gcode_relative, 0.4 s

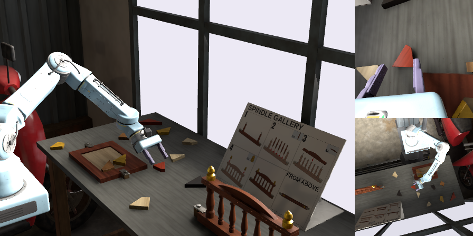R 600 -89 35, 12 -72 -68, -99 -17 1, 60. Base. Camera -261 -1470 842, 54 76 -36, 82 -58 -1

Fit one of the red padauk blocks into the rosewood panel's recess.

G91 G1 X2.1 Y-5.2 Z-11.5 A-0.1 B-0.3 C-0.1 S60.3
